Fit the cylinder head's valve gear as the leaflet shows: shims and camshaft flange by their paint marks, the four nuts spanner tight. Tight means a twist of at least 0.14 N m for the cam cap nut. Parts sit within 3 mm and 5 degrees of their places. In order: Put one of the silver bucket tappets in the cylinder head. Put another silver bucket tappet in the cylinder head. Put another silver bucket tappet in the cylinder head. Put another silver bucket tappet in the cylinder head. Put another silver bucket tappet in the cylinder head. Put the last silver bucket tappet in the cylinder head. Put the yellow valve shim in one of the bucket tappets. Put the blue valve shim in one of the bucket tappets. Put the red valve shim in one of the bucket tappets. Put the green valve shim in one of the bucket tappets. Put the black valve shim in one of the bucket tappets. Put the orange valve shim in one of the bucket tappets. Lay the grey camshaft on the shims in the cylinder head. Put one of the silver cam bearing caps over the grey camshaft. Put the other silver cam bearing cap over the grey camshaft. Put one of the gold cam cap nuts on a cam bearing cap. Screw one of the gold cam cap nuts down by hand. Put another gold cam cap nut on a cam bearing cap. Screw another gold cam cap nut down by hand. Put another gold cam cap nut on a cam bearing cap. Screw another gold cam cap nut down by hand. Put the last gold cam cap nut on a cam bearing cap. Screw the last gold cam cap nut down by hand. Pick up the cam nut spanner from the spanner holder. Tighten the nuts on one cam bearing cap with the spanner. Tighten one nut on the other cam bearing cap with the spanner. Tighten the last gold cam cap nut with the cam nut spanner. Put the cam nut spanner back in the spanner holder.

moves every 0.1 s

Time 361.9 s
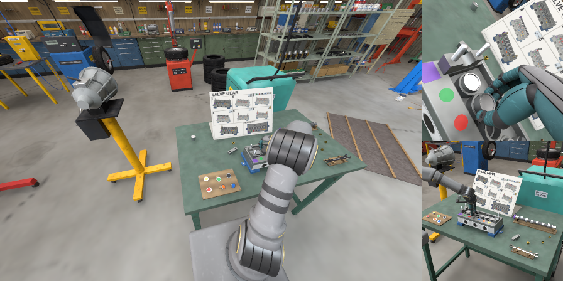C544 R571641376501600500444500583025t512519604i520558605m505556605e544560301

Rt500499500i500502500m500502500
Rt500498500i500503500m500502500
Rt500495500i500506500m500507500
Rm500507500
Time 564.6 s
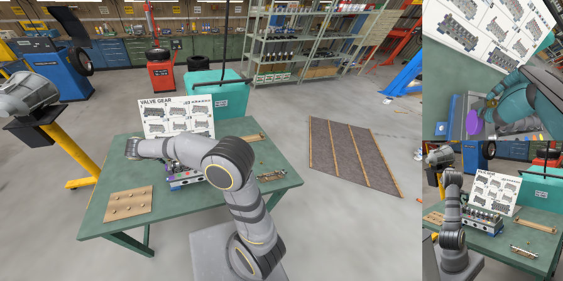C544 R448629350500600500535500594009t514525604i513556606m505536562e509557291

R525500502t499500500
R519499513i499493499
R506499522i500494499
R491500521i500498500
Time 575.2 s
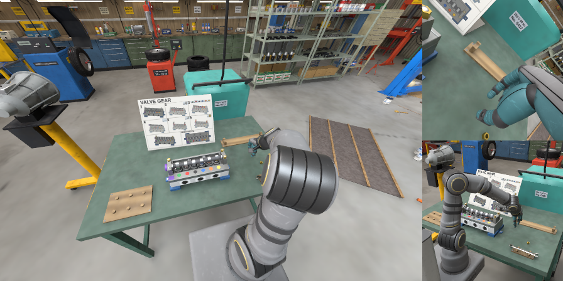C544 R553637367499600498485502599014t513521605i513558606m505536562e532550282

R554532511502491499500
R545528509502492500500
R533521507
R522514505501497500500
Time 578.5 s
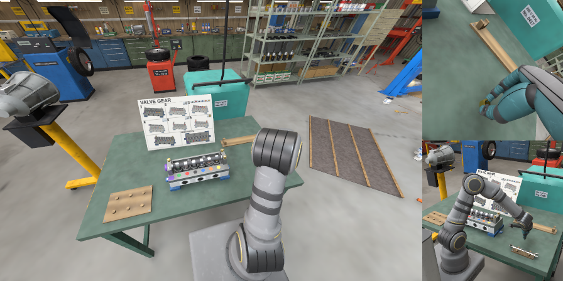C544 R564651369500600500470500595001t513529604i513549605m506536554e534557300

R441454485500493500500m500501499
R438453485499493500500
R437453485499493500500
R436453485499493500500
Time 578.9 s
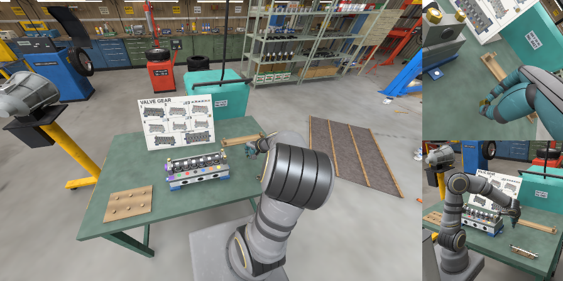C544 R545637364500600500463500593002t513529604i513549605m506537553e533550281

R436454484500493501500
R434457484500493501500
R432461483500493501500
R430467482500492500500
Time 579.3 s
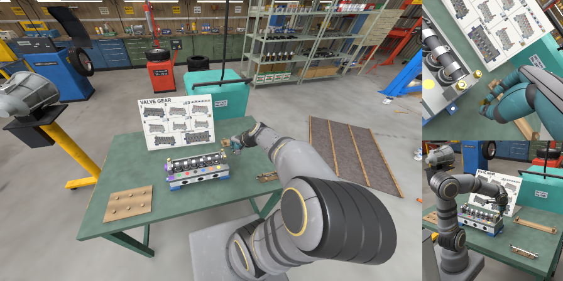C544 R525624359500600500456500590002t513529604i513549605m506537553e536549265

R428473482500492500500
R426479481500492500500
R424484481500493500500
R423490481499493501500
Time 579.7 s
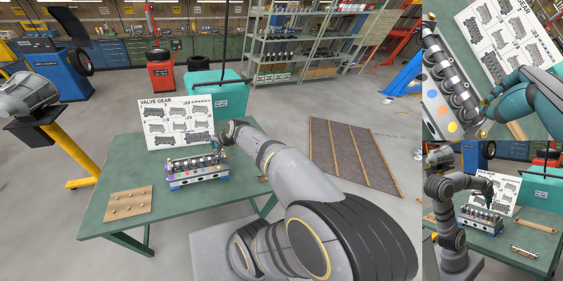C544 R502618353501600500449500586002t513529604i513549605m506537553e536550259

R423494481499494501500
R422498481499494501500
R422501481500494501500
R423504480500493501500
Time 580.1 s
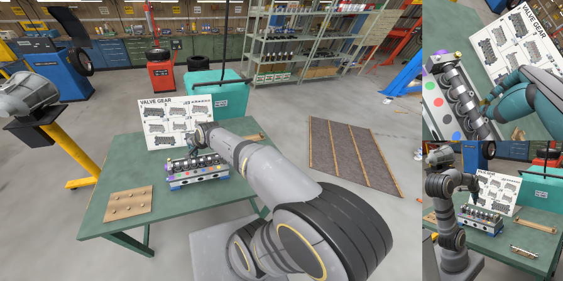C544 R481617348501600500444501583002t513529604i513549605m506537553e533549262

R425507481500493501500
R434512483500493501500
R444517486500493501500
R461519490
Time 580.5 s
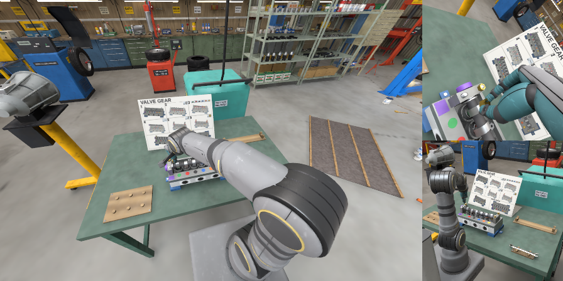C544 R460620343501600500439501579002t513529604i513549605m506537553e528549268

R475517493500496501500
R487512496
hold
hold
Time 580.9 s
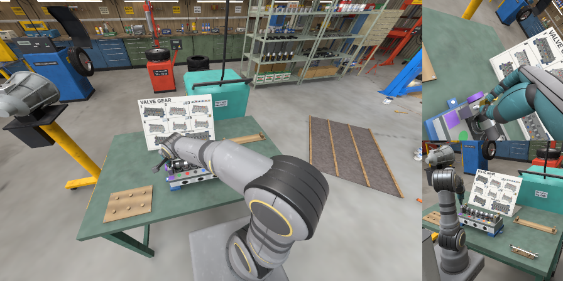C544 R454624341500600500436500577002t513529604i513549605m506537553e526549272

Rt503514495
hold
hold
hold
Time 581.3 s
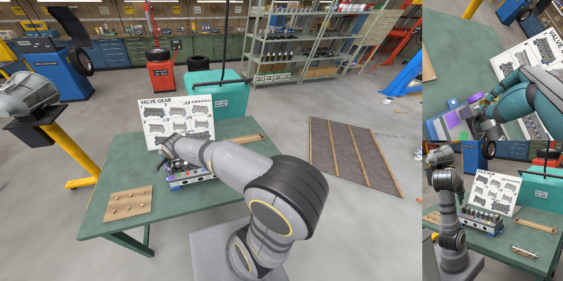C544 R453624341500600500436500577002t514529604i513549605m506537553e526549272

hold
R502500502
hold
hold
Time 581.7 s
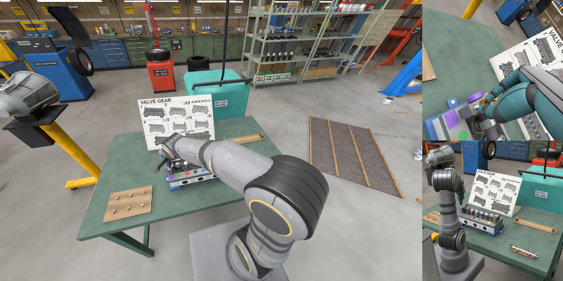C544 R454624341500600500436500577002t514529604i513549605m506537553e526549272

hold
hold
R500504501500499500500
R501508502501498500500
R501510502
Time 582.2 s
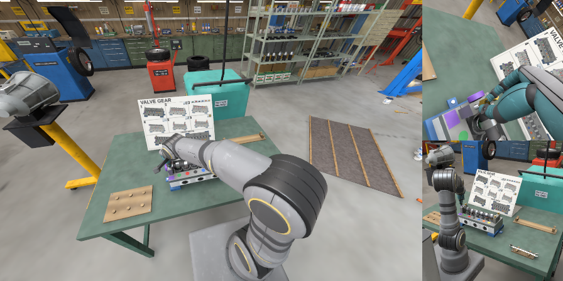C544 R454626341500600500435500576002t514529604i513549605m506537553e525549273

R501510502
R501508501500499500500
R500507501500501500500
R501505500499512500500
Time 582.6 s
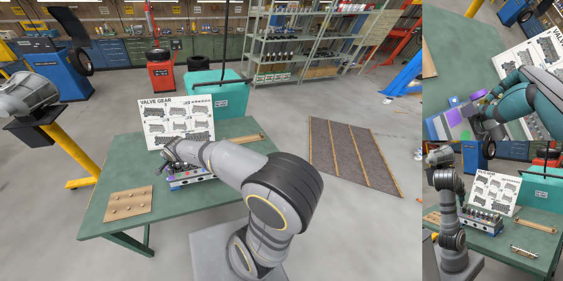C544 R454628342500600501435500576002t514529604i513549605m506537553e525549274

R501503500499525500500
R501501500500536500500t500514495
R501500500501547500500
R500500501501558499500
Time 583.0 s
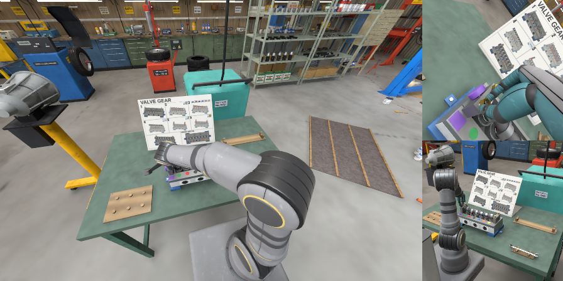C544 R454629341500600499466501594001t513530604i513550605m506537553e523550275

R500500501501567500500
R500500501502572499500t501512496
R501500501502561499500t501506498i501493498
R501500501502540499500t501500500i500501500
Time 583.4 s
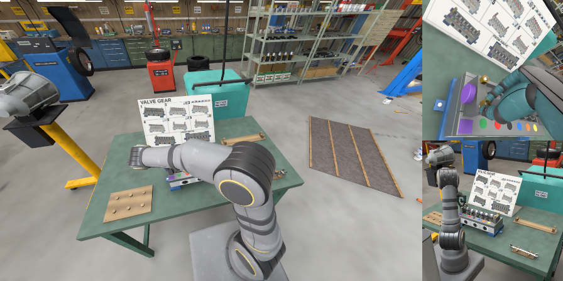C544 R454629341500600499528501596002t512529604i513549605m506537553e514553283

Rt501500500i500502500
Rt501500500i500503500
Rt501499500
Rt501498499i500503500
hold
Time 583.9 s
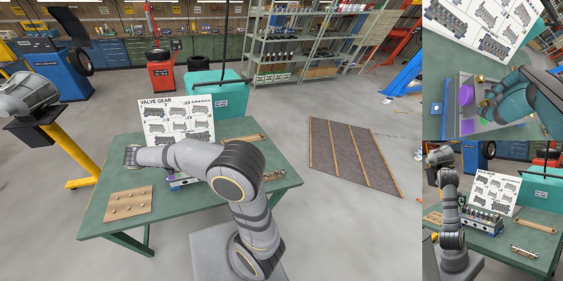C544 R454629341500600500544499590007t513526604i513554605m506537553e511554285

hold
R505499498
R512499495t500500501m500499503
R514499494m500500505
Rt500499501m500500505
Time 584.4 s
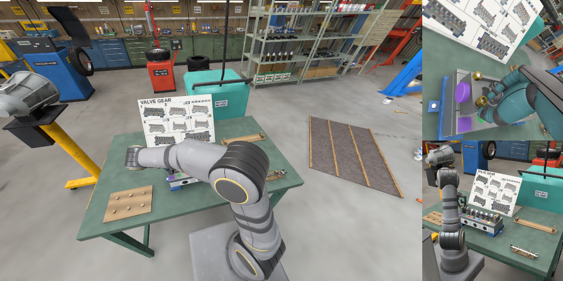C544 R455629340500600500544499590008t513525604i513555605m506537555e513553284

R506500498m500500506
hold
hold
hold
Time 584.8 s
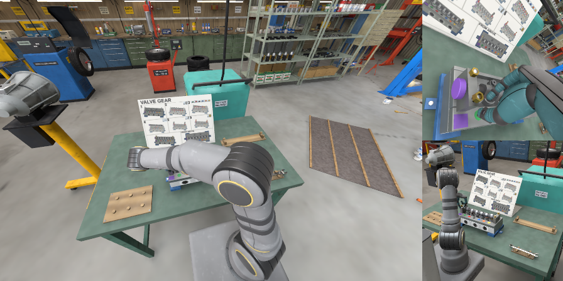C544 R457629339500600500544500590009t513525605i513555605m506537562e514553283

R499499509
R496499517
R488500519499501501500
R481500513
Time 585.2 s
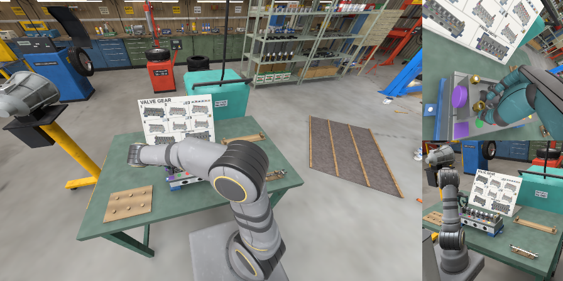C544 R456629343501600500544500590011t509522605i513555605m506537562e512554285

R478500500
R481500489t506504499
R494500481t506506499
R508499479t502502500
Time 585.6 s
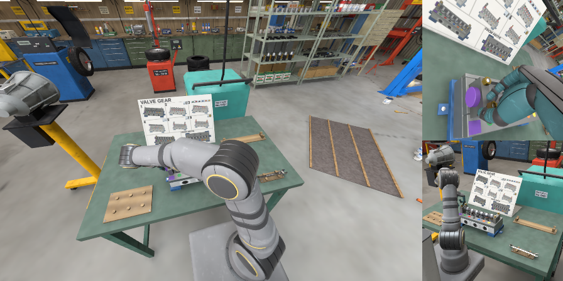C544 R451629340500600500544501590008t514525604i513555605m506537562e509556287

R519499487t500501500
R525500499500500499500t499499500
R520500511i499493499
R509500521i499493499
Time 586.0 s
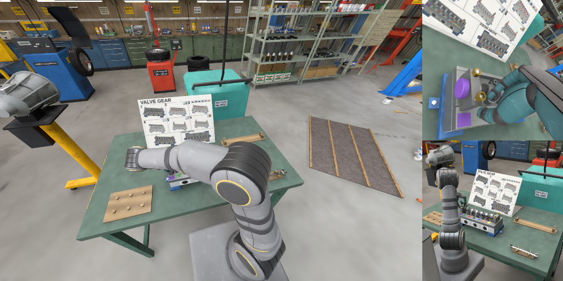C544 R456629340500600500544500590009t513524604i513555605m506537562e513553284

R493500522500500500500i500498500
R483500515
R479500501t501502500i500501500
R481500489t506505500
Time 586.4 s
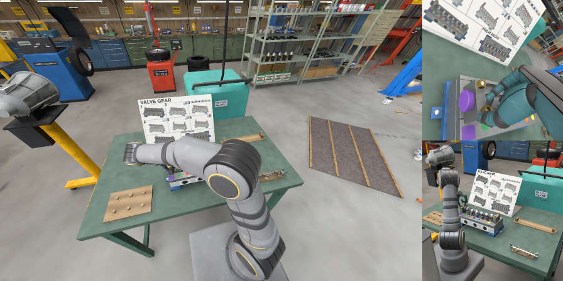C544 R452629343500600500544500590011t511522605i513553605m506537562e510555287

R494500481
R507500478
R519499487t500500499
R525500499t499500500
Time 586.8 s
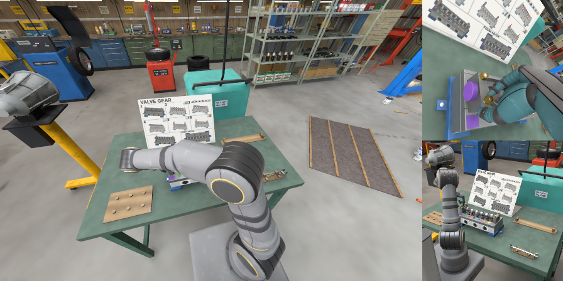C544 R453629338500600500544500590011t513525604i513560606m506537562e511554284

R521500511t499499500
R509499521i500494499
R493500522i500498500
R482500515i499500500
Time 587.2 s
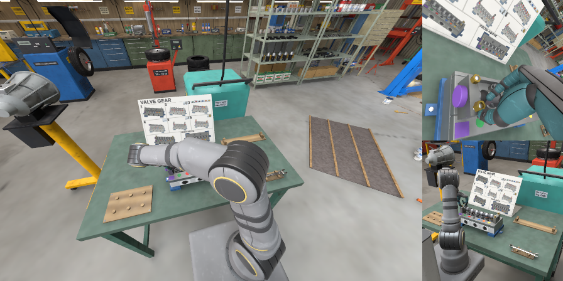C544 R456629343500600500544500590011t509521605i513553605m506537562e512554285

R479500501i500501500
R481500489t505505500
R494500481t505506500
R507500478t502502500
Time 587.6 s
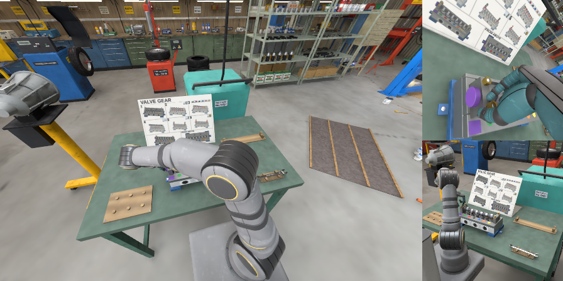C544 R451629341500600500544500590008t513524605i513554605m506537562e509556286

R519499488
R525500499t499500500
R521500511i499493499
R509500521i500494499
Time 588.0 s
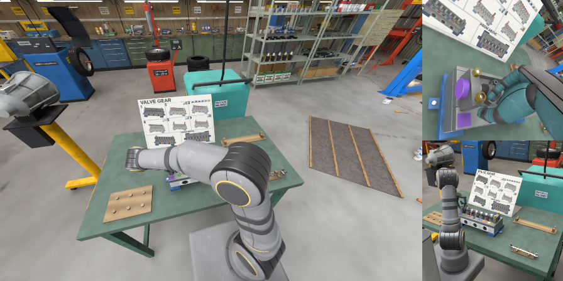C544 R456629340500600500544500590008t512525605i513554605m506537562e513553283

R493500522i500498500
R482500515i500501500
R479499500t502501499i500501500
R481500489t506504499
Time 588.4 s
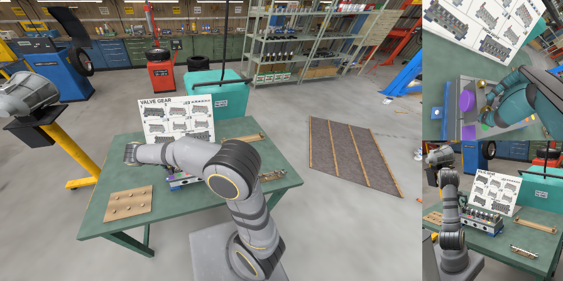C544 R452629343500600500544500590011t510522605i513554605m506537562e510555287

R494500481t507506499
R508500479t502502500
R519499488
R525500499t499499500
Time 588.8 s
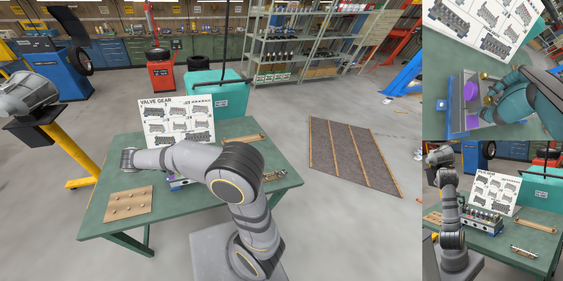C544 R452629338500600500544500590011t514525604i513560606m506537562e511554284

R520500510i499493499
R508500521t499500500i500494499
R493500522i500499499
R482500515i500501500
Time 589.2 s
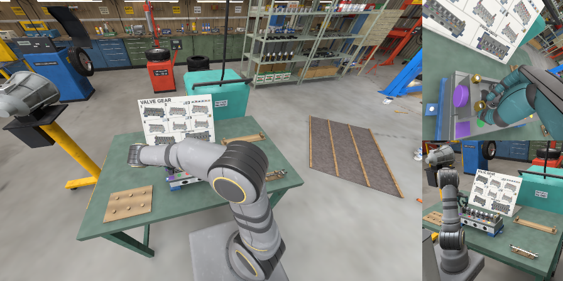C544 R456629342500600500544500590009t511523605i513553605m506537562e512554285

R479500501
R481500489t506504500
R494500481t506506499
R508499478t502502500
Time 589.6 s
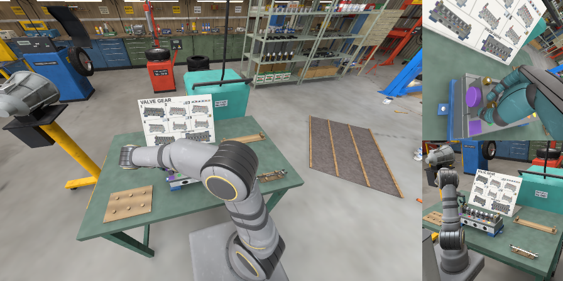C544 R451630341500600500544500590009t513524604i513554605m506537562e509556286

R519499487
R525500499t499499500
R520500511i499493499
R508500521i500494499
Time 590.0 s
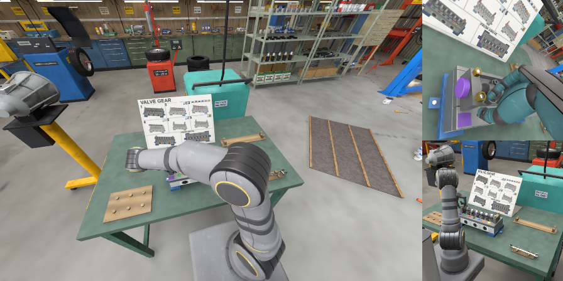C544 R456629339500600500544500590009t513524604i513555606m506537562e513553283

R493500522i500498500
R483500515
R479500501t501502500i500501500
R481500489t505505500
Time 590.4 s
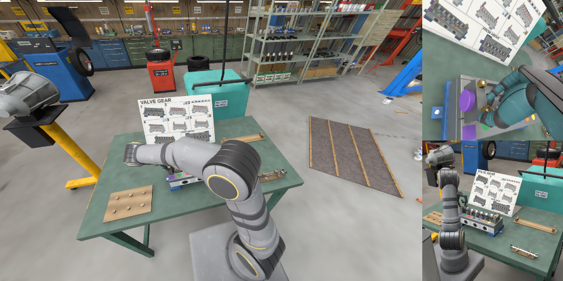C544 R452629343500600500544500590011t511522605i513554605m506537562e510555287

R494500481t505506500
R508499478t502502500
R519499488
R525500499t499499500
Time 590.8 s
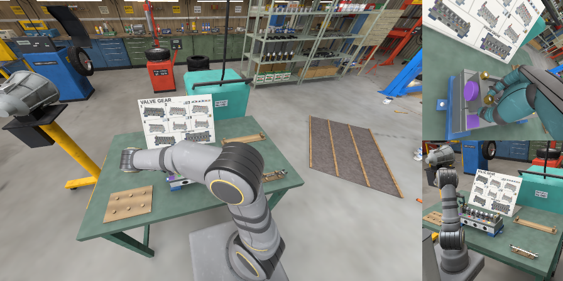C544 R453630338500600500544500590011t513525605i513560606m506537562e511554284

R521500511i499493499
R509500521i500494499
R493500522i500498500
R482500515i500501500
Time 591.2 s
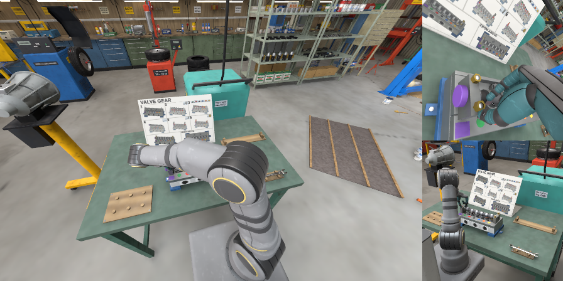C544 R456630343500600500544500590011t509521605i513553605m506537562e512554285

R478499500i500501500
R481500489t506505500
R494500481t506506499
R508500478t502502499
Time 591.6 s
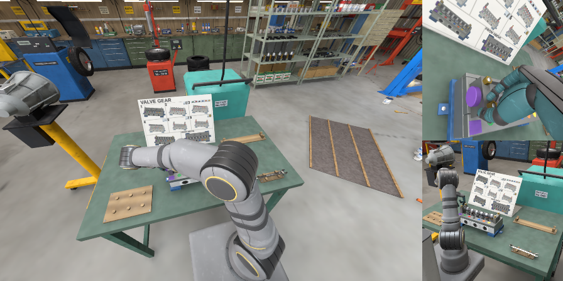C544 R451630340500600500544500590008t514525605i513554605m506537562e509556286

R519499488
R525500497t499499500
R522500501i499493499
R513499503i500494499
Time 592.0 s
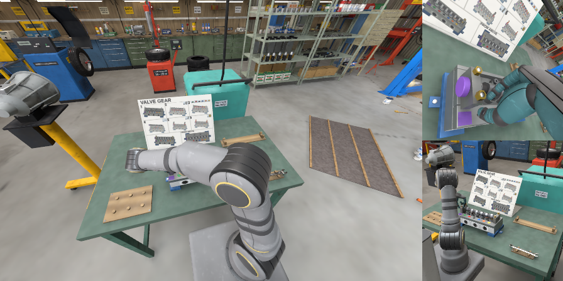C544 R456630339500600500544500590009t513524604i513554606m506537562e513553283

R506500503i500498499
Ri500501500
Ri500501500
hold
R501499502
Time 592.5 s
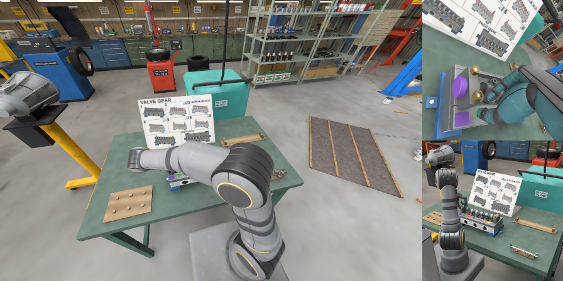C544 R457630339500600500544500590009t513524604i513554605m506537562e514553282

R499499511
R496499519
R488500520
R481500514
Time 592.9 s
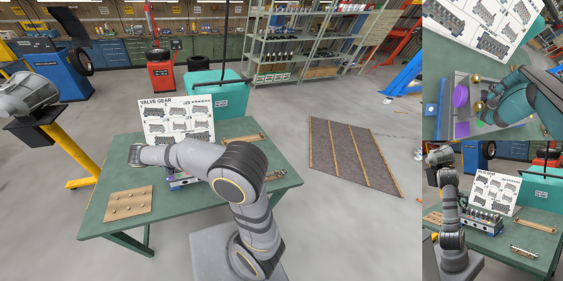C544 R456630343500600500544500590010t511523604i513554605m506537562e512554285

R478500500
R481500489t506505500
R493500481t506507499
R508500478t502503500
